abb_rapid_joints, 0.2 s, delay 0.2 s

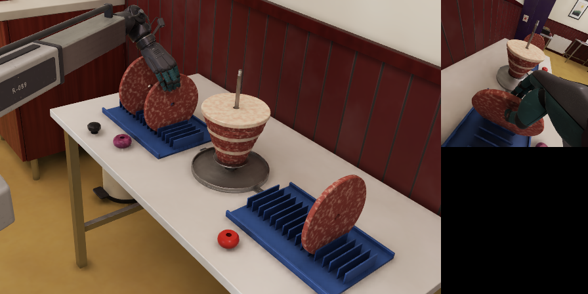R joints -10 89 293 -41 -93 127, 848 0 193, 32 -12 -94, -36 -93 0, 28, tips 15 26 122, 21 68 123, 4 69 123, -12 69 119, -28 71 108. Torso joints 632. Base. Camera -418 -869 886, 76 40 -52, 51 -86 7
MoveAbsJ [-9.9,88.8,292.6,-41.1,-93.3,126.8], vmax, fine, tool0;
g_MoveTo 27.6;
Set_thumb [14.6,26.0,122.2];
Set_index [20.9,68.5,123.2];
Set_middle [4.0,68.7,122.7];
Set_ring [-12.4,69.4,119.4];
Set_little [-27.7,71.3,108.0];
Set_torso [632.1];
Set_base [0.0,0.0,0.0];

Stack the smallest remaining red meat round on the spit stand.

g_MoveTo 15.2;
Set_thumb [14.7,32.6,122.1];
Set_index [20.9,59.7,122.1];
Set_middle [4.0,63.5,122.7];
Set_ring [-12.4,62.4,119.4];
Set_little [-27.7,69.3,108.0];
Set_base [0.0,0.1,0.0];
